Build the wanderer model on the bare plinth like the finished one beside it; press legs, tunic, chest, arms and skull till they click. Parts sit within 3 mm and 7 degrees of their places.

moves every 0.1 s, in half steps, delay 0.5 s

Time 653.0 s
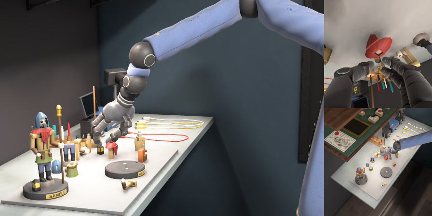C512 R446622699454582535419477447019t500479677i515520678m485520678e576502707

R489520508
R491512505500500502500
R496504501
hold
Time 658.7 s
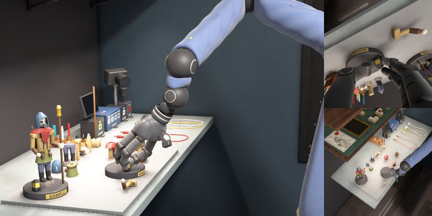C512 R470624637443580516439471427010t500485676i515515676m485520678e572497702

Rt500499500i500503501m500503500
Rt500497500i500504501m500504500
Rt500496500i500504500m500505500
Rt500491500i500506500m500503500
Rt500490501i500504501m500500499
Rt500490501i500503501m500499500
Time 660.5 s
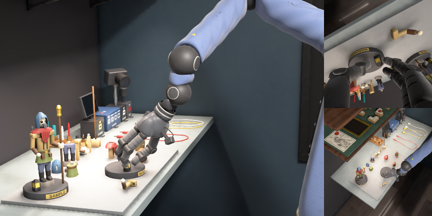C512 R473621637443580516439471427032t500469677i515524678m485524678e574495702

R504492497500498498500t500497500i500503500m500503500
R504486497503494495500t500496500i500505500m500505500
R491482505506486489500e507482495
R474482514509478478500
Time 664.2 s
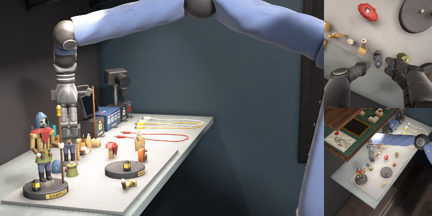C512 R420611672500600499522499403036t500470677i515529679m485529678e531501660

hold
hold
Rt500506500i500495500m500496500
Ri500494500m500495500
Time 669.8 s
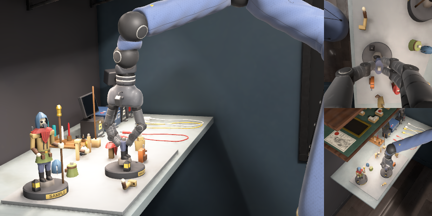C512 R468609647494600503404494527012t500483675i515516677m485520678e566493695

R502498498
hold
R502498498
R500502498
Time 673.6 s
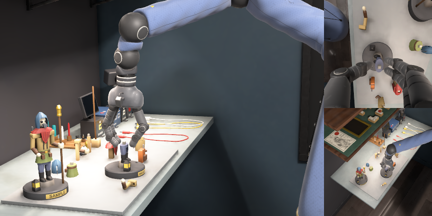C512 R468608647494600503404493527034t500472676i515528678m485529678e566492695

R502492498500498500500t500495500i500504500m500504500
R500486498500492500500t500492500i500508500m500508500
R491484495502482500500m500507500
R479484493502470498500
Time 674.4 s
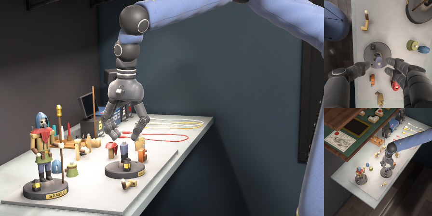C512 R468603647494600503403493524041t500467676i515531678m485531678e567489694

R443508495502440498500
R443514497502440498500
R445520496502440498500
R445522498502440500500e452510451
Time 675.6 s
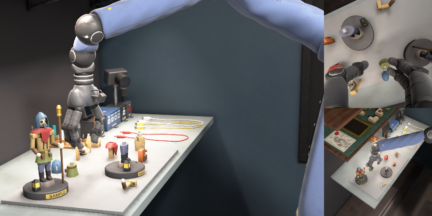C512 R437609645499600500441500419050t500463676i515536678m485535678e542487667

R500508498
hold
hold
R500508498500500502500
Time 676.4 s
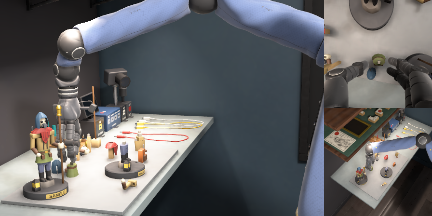C512 R426618646500600500489500401050t500463676i515536678m485535678e533497660

R502518498
R502508498
hold
hold
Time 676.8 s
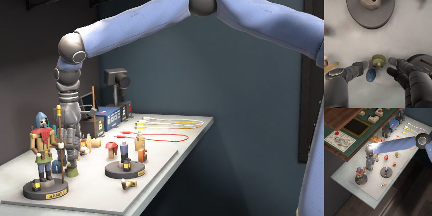C512 R426623646500600500489500401050t500463676i515536678m485535678e532500662

hold
Rt500504500i500496500m500496500
Rm500495500
Rt500505500i500495500m500495500
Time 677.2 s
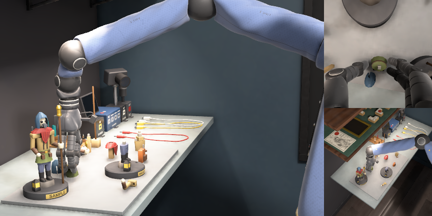C512 R426627646500600500489500401050t500463676i515536678m485535678e532502662

Rt500505500i500496500m500495500
Rt500504500i500496500m500495500
Rt500504500i500496500m500495500
Rt500504500i500496500m500495500
Rt500499500i500496500m500499500
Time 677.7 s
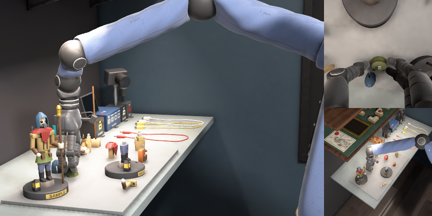C512 R426627646499600500489500401044t500466676i515533678m485532678e532502662

Rt500499500i500496500
Ri500496500
Ri500496500
Rt500507498i500496499m500494498
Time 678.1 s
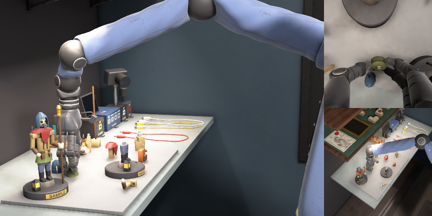C512 R426627646499600500489500401035t500471676i515528678m485527678e532502662

Rt500518494i500489496m500486496
Rt500520493i500487495m500485495
Rt500522491i500484494m500482494
Rt500525490i500482494m500479493
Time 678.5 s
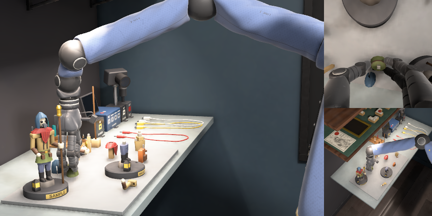C512 R426627646499600500489500401034t500469677i515525678m485527678e532502662

Rt500527489i500480493m500477492
hold
Ri500480492
R502496498
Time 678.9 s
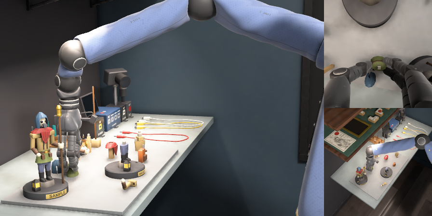C512 R426627646499600500489500401028t500473676i515523677m485525678e532502662

R502486498500498500500
R502474498500492500500
R508466497500474500500
R516464496500456500500e509484503
R524464498500442500500t500528488i500478491m500475490e515476506
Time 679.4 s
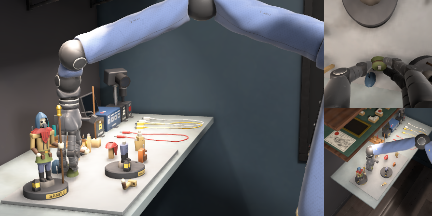C512 R426627646499600500489500401027t500474675i515523677m485525678e532502662

R532466497502432500500t500532486i500475490m500472489e517468503
R534466497502426498500t500535483i500472488m500469487e520474509
R534468497500426498500t500537482i500471487m500467486
R534472499500426498500e520478513
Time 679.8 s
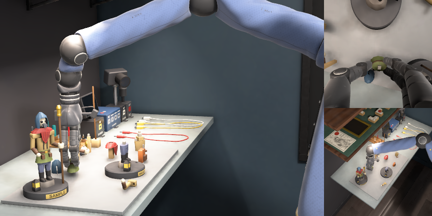C512 R427622646499600500503500400027t500474675i515523677m485525678e533499662

R536470498500426498500e523478515
R536472498500426498500
R534472499500426498500e521474507
R536472496500426498500e522480511
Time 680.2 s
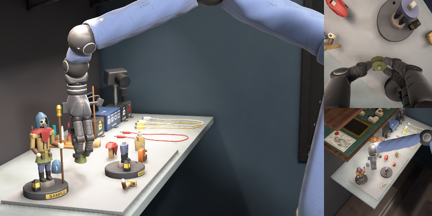C512 R435614646500600500557500418027t500474675i515523677m485525678e540490665

R536472498500426498500e524478510
R536470500500426498500e524484514
R536470500500426498500e524480512
R538472500500428498500e525474506
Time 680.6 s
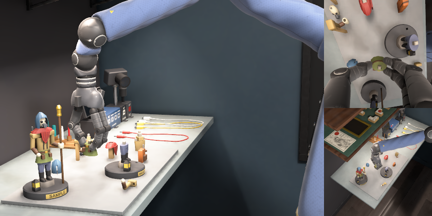C512 R442609646500600500592500460027t500475675i515523677m485525678e546483668

R538472498500426498500e526480512
R540474498500426498500e526482514
R540476500500426498500e528476510
R542480500500426498500e527488516
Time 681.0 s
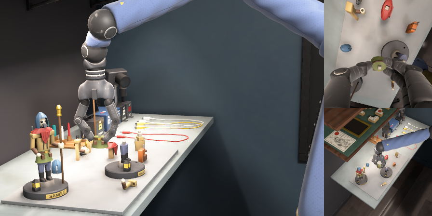C512 R450603647500600501599499514027t500475675i515523677m485525678e552477671

R542484500500428498500e527490516
R538494500500432498500e521486507
R532502497500438498500e514496510
R520510497500456498500e503520522
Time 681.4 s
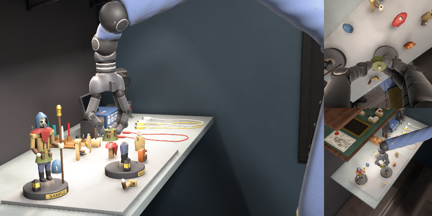C512 R457599647501600501581499558027t500475675i515523677m485525678e558472673

R508512499500474498500e495524517
R504508499500486498500
Rt500531486i500474489m500470488
Rt500526489i500478491m500474490
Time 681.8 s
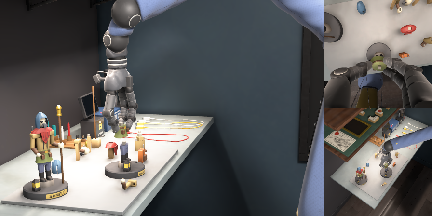C512 R466597648501600502542498591027t500475675i515523677m485525678e565468676

Rt500525490i500479492m500476491
R499496496
hold
hold
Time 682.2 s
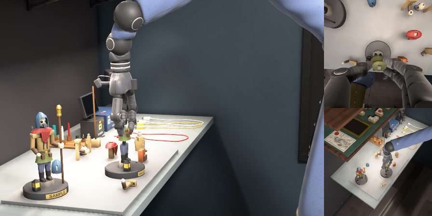C512 R467599648501600501524498597027t500475675i515523677m485525678e565470679

R499496496
hold
hold
hold
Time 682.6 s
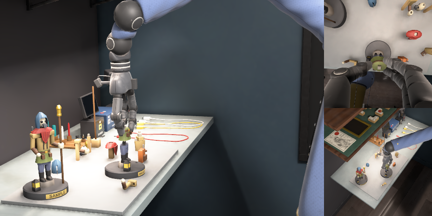C512 R467599648501600501524498597027t500474675i515523677m485525678e565470679

R498500498
R498504498502500502500
R497506496
R499504496
R502504498
R502504498
R502504498
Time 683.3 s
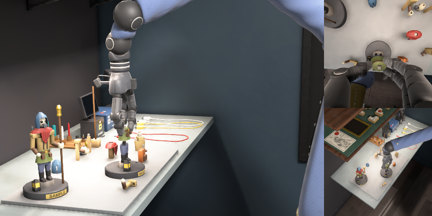C512 R467599648501600501524498597027t500474675i515523677m485525678e565470678

R501504496
Rt500529488i500476490m500472489
hold
hold
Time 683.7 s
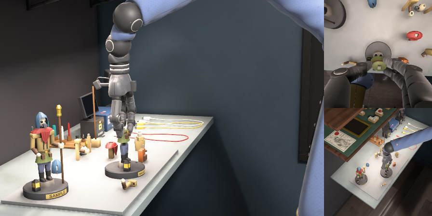C512 R467601648501600502524498597027t500474675i515523677m485525678e564471679

Rt500532485i500473488m500469487
Rt500536482i500470486m500466485
R499500496
R499506496
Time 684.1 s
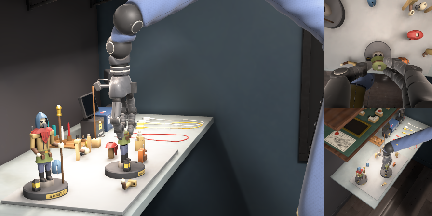C512 R467602648501600502524497597027t500474675i515523677m485525678e564471679

R499510496
R499510496
R499514496
R500520498
R500524498t500536481i500471487m500468486
R500528498
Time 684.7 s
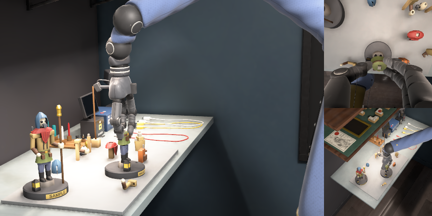C512 R467603648501600503524497597027t500475675i515523677m485525678e563472679

R500530498
R500530498
hold
hold
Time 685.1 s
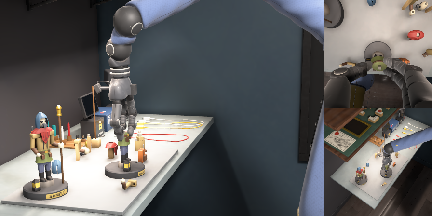C512 R467603648501600503525497597027t500475675i515523677m485525678e563472678

R500520498
R500510498
R500502498
R502496498
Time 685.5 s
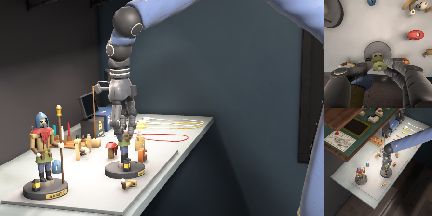C512 R467604648501600504525496597027t500476674i515524677m485527677e562473678

R502492498
R500490498
R500490498t500532485i500473489m500470488
Rt500535482i500470487m500467486
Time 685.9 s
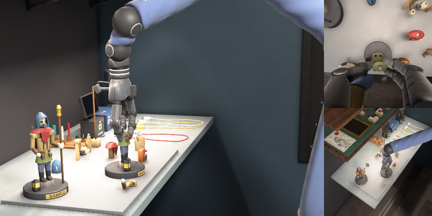C512 R467603648501600504525496597026t500476674i515524677m485526677e562472678

hold
R500490498m500467487
Rt500528488i500477491m500475491
R499494496t500510497i500492498m500491498
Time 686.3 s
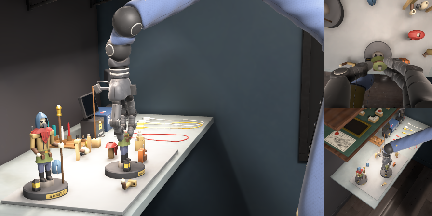C512 R467603648501600503524497597026t500476674i515524677m485526677e563472679

R499496496500500500500t500499500i500501500m500501500
Rt500498500i500502500m500502500
Rt500497500i500503500m500503500
R500496498t500497500i500504500m500504500
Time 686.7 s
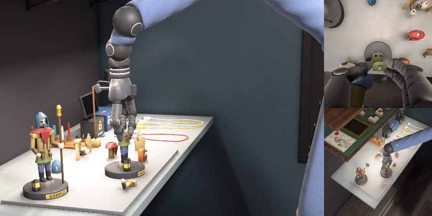C512 R467603648501600503524497597027t500475675i515523677m485526678e563472679

R500492498t500493501i500509500m500506500
R499484496i500509500m500506500
R501476496t500494501i500506500m500504500
R501468496m500501500
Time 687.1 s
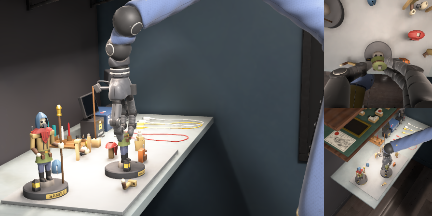C512 R467603648501600503525497597032t500473675i515526677m485529678e563472679

R501468496
R499480496
R500492498
hold
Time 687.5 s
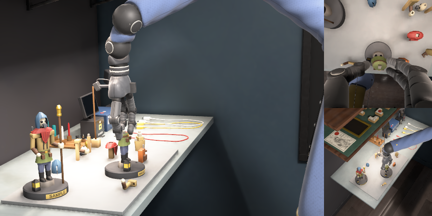C512 R466600648501600503524497597046t500466676i515534678m485535678e564471678

hold
hold
hold
hold
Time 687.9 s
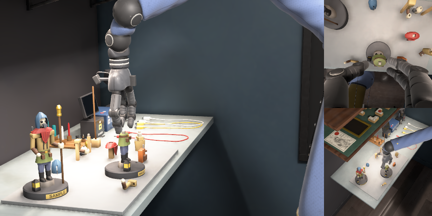C512 R466596647501600503524497597048t500465676i515535678m485535678e565469678

R504498497
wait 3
R500486498500502500500t500498501m500501500
R501476504500504500500
R505472521500512500500t500499500i500501500
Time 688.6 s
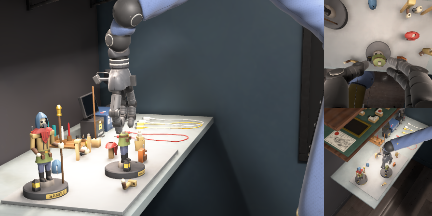C512 R467596647501600503524497597048t500465676i515535678m485535678e565469678

R509480543500520500500
R508492568500526502500
R511506583500530502500e522520537
R512516591498530500500e522540551
R512520591498530500500e520558562
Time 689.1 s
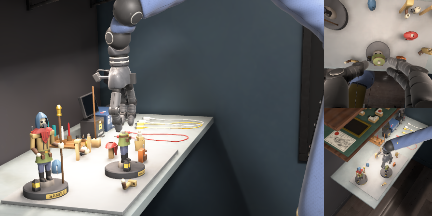C512 R467593649501600502527497596050t500463677i515535678m485535678e567467678

R512526589500530502500
R514526589502530502500
R515526587500530500500
R515526587500528500500
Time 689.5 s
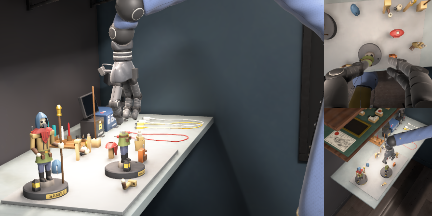C512 R468592662501600502543498590050t500463676i515535678m485536678e571469684

R516528589500528502500
R516530589500528502500
R515532581500526500500
R514534567502522500500
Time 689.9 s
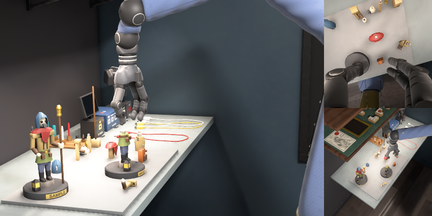C512 R471599684500600500564499577050t500463676i515535678m485536678e578481697

R508530541502516500500
R505520519500512502500
R503510504
hold
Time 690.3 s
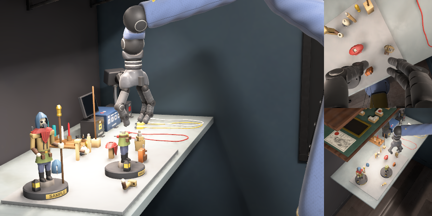C512 R474606704500600499579501562050t500463676i515535678m485536678e582488704

R499496496502500500500
hold
R499500496
R502508498
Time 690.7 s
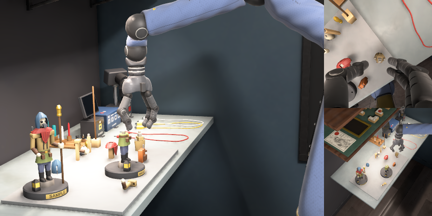C512 R476612712500600499585501552050t500463676i515535678m485536678e583493707

R502518498
R500530498
R497538496502500500500
R499540496e488548514
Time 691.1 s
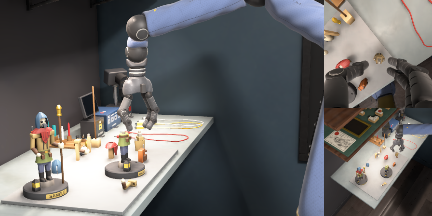C512 R476612712500600499585501552050t500463676i515535678m485536678e582493706

R500538498e492548515
R502530500e493532509
R500518498e492520503
R501506496
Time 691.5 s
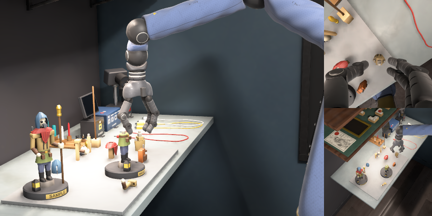C512 R475616712500600499585501552050t500463676i515535678m485536678e582495707

R501500496
hold
hold
Rt500504500i500497500m500496500
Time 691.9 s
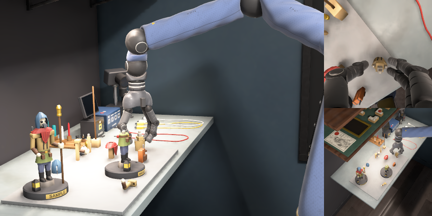C512 R475625713500600500585500552050t500463676i515535678m485536678e580502709

Rt500505500i500496500m500495500
Rm500495500
Rt500505500i500496500m500495500
Rt500505500i500496500m500495500
Ri500496500m500495500
Rt500505500i500496500m500495500
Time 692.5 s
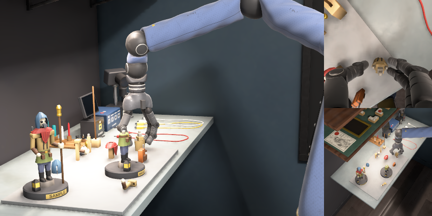C512 R475626712500600500585500552049t500464676i515535678m485535678e580503710

Rt500499500i500496501m500495500
Rt500501500i500500501m500499500
Rt500516495i500489497m500488496
Rt500532486i500479491m500478491
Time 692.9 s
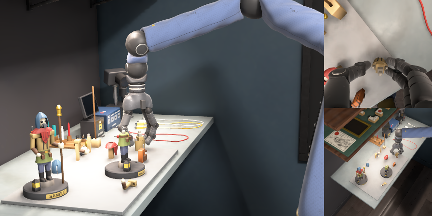C512 R475626712500600500585500552035t500471676i515530678m485528678e580503710

Rt500540479i500469487m500469487
Rm500469487
Rt500537480i500469487m500468486
Rt500537481
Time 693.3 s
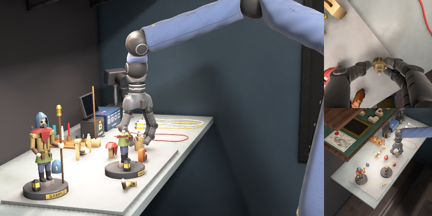C512 R475626712500600500585500552031t500472677i515527678m485525678e580503710

hold
hold
R501484496500502500500
R501470494500506500500
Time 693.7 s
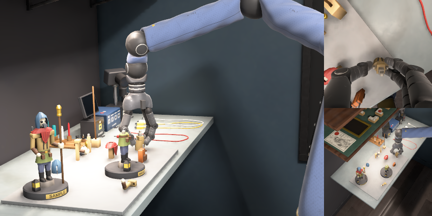C512 R475626712500600500585500552026t500476675i515526677m485525678e580503710

R499460482500522500500
R497456468500540500500
R497456452500552500500
R493458440498558500500
R492462434498560500500
R490464433498562500500e486484486
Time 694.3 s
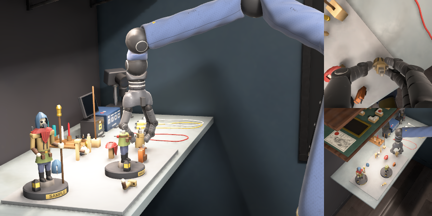C512 R475623712500600500587500549026t500476675i515526677m485525678e581502709

R490466433498564498500e480472477
R488464433498564498500e479478479
R488468435498562498500e480476477
R488466437498562500500e482478478
